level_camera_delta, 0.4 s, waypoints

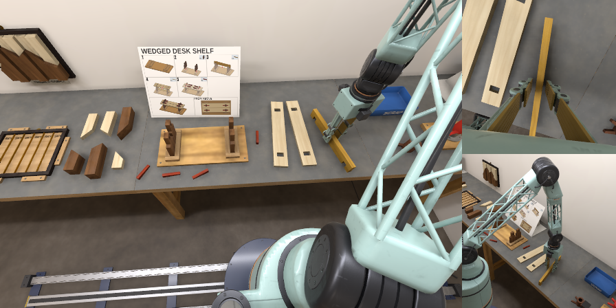R 437 735 526, 0 100 0, 96 0 29, 39. Base. Camera 780, 0 86 51, 100 0 0

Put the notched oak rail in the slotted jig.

R500502500501500500470
